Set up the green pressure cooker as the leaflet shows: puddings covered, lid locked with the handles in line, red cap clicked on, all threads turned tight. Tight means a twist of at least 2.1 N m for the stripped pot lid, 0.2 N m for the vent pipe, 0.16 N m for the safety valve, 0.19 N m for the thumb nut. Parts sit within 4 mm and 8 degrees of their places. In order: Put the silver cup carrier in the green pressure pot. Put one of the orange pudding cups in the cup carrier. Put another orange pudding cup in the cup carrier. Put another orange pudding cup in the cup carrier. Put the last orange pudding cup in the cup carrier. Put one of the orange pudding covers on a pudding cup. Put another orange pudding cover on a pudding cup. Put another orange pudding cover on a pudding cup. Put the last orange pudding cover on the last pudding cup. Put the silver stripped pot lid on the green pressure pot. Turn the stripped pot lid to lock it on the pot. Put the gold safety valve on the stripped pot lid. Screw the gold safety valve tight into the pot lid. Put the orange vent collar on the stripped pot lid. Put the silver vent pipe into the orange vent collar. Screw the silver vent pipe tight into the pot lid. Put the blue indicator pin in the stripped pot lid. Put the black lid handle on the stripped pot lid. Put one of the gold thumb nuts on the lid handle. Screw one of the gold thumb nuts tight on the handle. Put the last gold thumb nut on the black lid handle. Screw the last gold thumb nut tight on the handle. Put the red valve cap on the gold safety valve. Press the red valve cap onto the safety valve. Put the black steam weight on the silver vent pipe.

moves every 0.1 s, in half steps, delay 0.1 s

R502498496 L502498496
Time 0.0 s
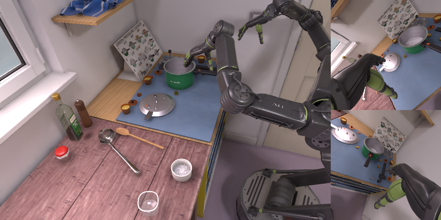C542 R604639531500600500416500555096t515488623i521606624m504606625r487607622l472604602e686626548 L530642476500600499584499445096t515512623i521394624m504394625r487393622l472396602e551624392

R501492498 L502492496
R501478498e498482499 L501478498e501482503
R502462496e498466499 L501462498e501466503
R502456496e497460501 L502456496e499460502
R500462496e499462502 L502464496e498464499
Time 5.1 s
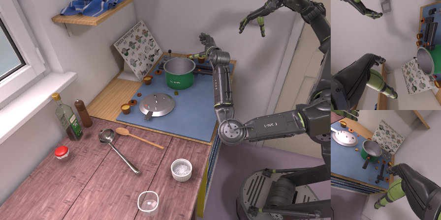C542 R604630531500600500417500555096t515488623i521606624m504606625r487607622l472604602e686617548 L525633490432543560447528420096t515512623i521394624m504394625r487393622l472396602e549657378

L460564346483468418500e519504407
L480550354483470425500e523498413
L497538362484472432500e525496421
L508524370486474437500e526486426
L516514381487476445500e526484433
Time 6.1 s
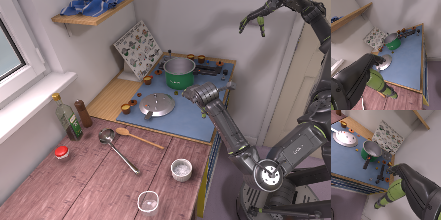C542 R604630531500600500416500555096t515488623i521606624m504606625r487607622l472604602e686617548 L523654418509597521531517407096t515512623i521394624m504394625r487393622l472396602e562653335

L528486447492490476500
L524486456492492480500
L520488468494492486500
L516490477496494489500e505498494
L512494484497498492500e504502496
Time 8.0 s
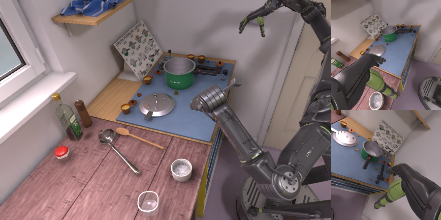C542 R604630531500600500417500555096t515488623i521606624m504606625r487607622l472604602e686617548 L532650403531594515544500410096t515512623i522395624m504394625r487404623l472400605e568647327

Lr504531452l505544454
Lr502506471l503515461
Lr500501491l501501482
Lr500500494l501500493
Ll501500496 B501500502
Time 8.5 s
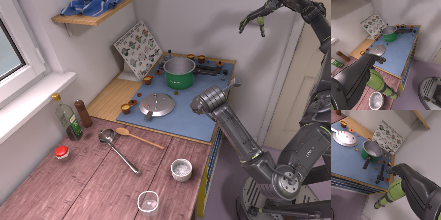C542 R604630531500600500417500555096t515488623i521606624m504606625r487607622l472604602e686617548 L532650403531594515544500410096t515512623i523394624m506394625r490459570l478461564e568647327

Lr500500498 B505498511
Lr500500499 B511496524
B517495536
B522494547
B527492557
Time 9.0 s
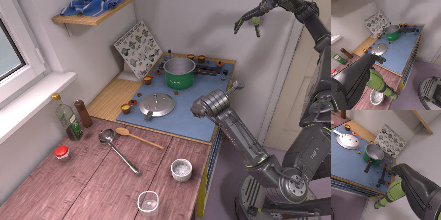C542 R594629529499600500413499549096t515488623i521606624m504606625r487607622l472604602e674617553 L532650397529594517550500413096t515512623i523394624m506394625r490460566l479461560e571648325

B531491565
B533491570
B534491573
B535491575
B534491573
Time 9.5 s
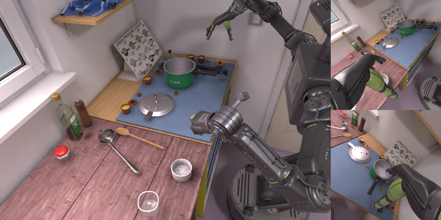C542 R561630523500600500404500529096t515488623i521606624m504606625r487607622l472604602e629617564 L528650380525594523568500427096t515512623i523394624m506394625r490460566l479461560e586648317

B532491569
B529492563
B525493555
B521494545
B515495533
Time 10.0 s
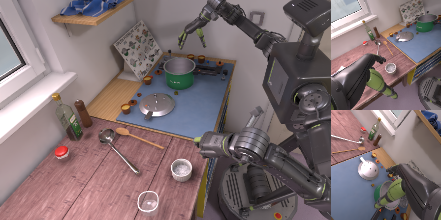C542 R522630504500600500400500501096t515488623i521606624m504606625r487607622l472604602e582617562 L531650357518594529586500449096t515512623i523394624m506394625r490460566l479461560e602647313

B509497521
B504499508
hold
hold
hold
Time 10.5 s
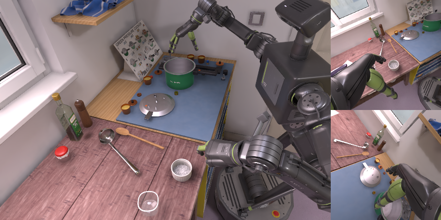C542 R514630497500600500400500494096t515488623i521606624m504606625r487607622l472604602e569617560 L533650352515594531589500455096t515512623i523394624m506394625r490460566l479461560e607647312

hold
hold
hold
hold
hold
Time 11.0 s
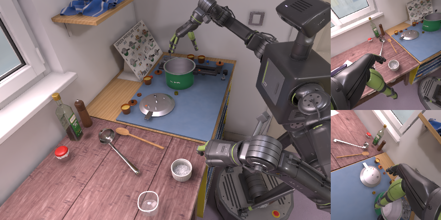C542 R513630497500600500400500494096t515488623i521606624m504606625r487607622l472604602e569617560 L533650352516594531589500455096t515512623i523394624m506394625r490460566l479461560e607647312

R504498502
R503500499498500499500
R504504496495498497500
R507506490489496495500
R512508486485496490500
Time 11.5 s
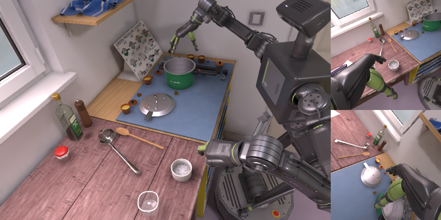C542 R514630496500600499400500494096t515488623i521606624m504606625r487607622l472604602e569617560 L533650352515594531589500455096t515512623i523394624m506394625r490460566l479461560e607647312

R516510481481496488500
R520510477478496487500
R523508471472494484500e507510508
R525506468467494481500e509510509
R528502465463496480500e510516512
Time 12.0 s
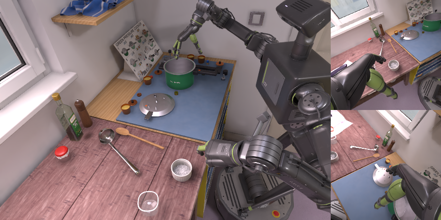C542 R518633490511598482401509489096t515488623i521606624m504606625r487607622l472604602e570620562 L533650352516594531589500455096t515512623i523394624m506394625r490460566l479461560e607647312

R532498462461496476500e508518511
R535490461456498472500e510520512
R535480461451500469500e513520513
R536470464448502465500e513522513
R533458469445504462500e515524514
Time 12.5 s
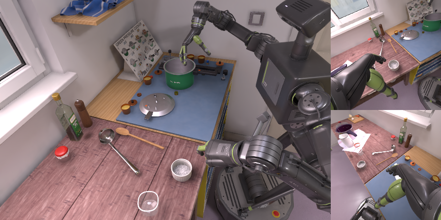C542 R527631477535576445406527478096t515488623i521606624m504606625r487607622l472604602e573625565 L533650352516594531589500455096t515512623i523394624m506394625r490460566l479461560e607648312

R527446473442506460500e519524516
R520436483437508456500e520522514
R510428494437510451500e522520515
R499420506436514448500
R486416520434516443500
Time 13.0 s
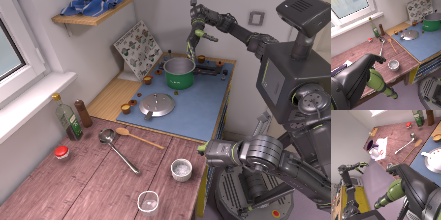C542 R534613469549516414419545462096t515488623i521606624m504606625r487607622l472604602e578631569 L533650352516594531589500455096t515512623i523394624m506394625r490460566l479461560e607647312

R472416535432518440500
R457418546432520435500
R446428551435518428500e526506511
R434442552435516419500e519496507 L502498501
R424458545435516410500e512494504
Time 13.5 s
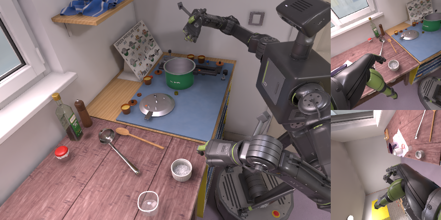C542 R523588479519439423443557441096t515488623i521606624m504606625r487607622l472604602e585635572 L533650352516594531589500455096t515512623i523394624m506394625r490460566l479461560e607647312

R418484535437512402500e501490498
R414512529438510396500e499482497
R416544526441510393500e497478496
R421572524445514390500
R429594525447520389500
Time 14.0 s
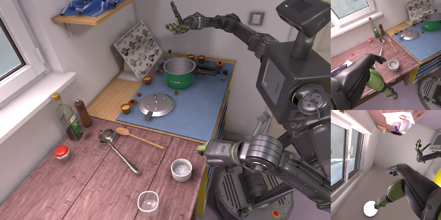C542 R499585490449421466482549415096t515488623i521606624m504606625r487607622l472604602e586632573 L533650352516594531589500455096t515512623i523394624m506394625r490460566l479461560e606648312

R439604528456526396500
R454606531465532404500
R469602531476536412500e478470485
R484596532484536419500e478458480
R505586531492536422500e481454480
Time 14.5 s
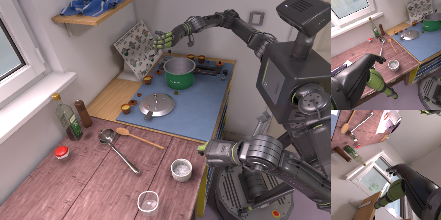C542 R480615499400495508491517402096t515488623i521606624m504606625r487607622l472604602e582624570 L533650352515594531589500455096t515512623i523394624m506394625r490460566l479461560e607647312

R524578532496534427500e482458478
R541568534497534429500e486460480
R553556537499532430500e491462482
R562542537496526436500e496476489
R565528536491520442500e504488497
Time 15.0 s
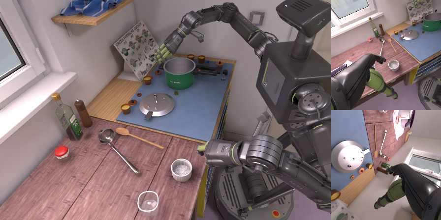C542 R487642510434564538472525407096t515488623i521606624m504606625r487607622l472604602e579613565 L533650352515594531589500455096t515512623i523394624m506394625r490460566l479461560e607647312

R564518534487514449500e506494501
R560508527482506455500
R554502522479502461500
R547496519477500466500
R544492515476496472500
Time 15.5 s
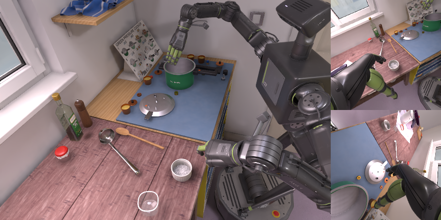C542 R505648517474591532474525407096t515488623i521606624m504606625r487607622l472604602e581613566 L533650352516594531589500455096t515512623i523394624m506394625r490460566l479461560e607648312

R540490513478494478500
R535486511478494480500
R531486509481494484500
R528486507484496488500
R523486507486496488500
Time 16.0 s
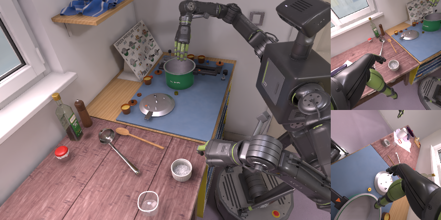C542 R515646519492599512483511402096t515488623i521606624m504606625r487607622l472604602e584617569 L533650352516594531589500455096t515512623i523394624m506394625r490460566l479461560e606648312

R518488504488496492500e505500503
R513492504491496496500e505500503
R508494502495498497500e502500501
Re498500499
R504498502
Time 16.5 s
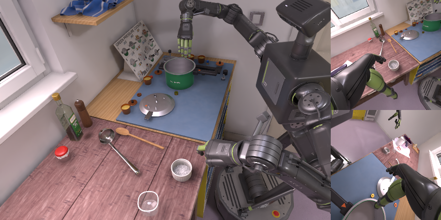C542 R520643520500600500487500401096t515488623i521606624m504606625r487607622l472604602e586618570 L533650352516594531589500455096t515512623i523394624m506394625r490460566l479461560e607647312

R504498502
hold
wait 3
R504496500
hold
hold
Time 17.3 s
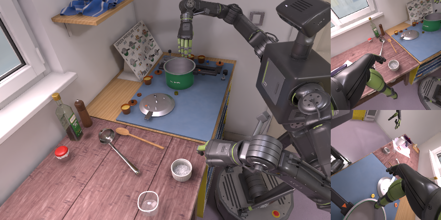C542 R521643520500600500487500401096t515488623i521606624m504606625r487607622l472604602e586619570 L533650352516594531589500455096t515512623i523394624m506394625r490460566l479461560e607647312

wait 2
Ri501500500r500489501l500498501
Ri502500500m501500500r500458494l502476507
Ri502500500m502500500r502436467l506446496
Rm502500500r503449447l507439468
Rr502476456l504462454
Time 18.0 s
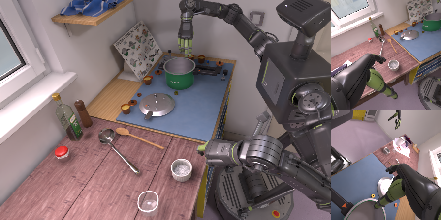C542 R521643520500600500487500401096t515488623i523605624m505606625r488550603l476563606e586619570 L533650352516594531589500455096t515512623i523394624m506394625r490460566l479461560e607648312

Rl502488463
Rl500500483
Rt500501500i501499500m500499500r500501495l501500494
R498492513500508500500t500512501i501485501m500488500
R493480532498518499500
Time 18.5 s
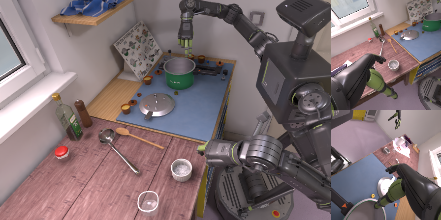C542 R521643520500600500487500401096t515488623i523605624m506606625r490540569l478539560e586619570 L533650352516594531589500455096t515512623i523394624m506394625r490460566l479461560e607648312

R486488556498530499500t500514501i500487500m500488500
R479508574500540500500t500511500i500488500m500488500
R476528589502548501500t500513500i500488500m500488500
R474536599502552501500t500513500i500489500m500488500
R470540606499556502500t500505500i500495500m500495500e533524514
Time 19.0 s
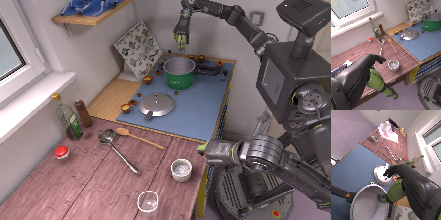C542 R515645539500600500453500412058t515510624i524581625m506585625r490540566l479539559e591623573 L533650352515594531589500455096t515512623i523394624m506394625r490460566l479461560e607647312

R468542611499560502500t500503500i500498500m500495500
R467542613502562501500t500503500i500499500m500496500
R468544614502562501500t500506499i499496499m500496499r500500499
R468544616502562501500t500502500i500499500m500498500r500499500
R466544615502562501500t500507499i500497500m500496499r500500499l500500499
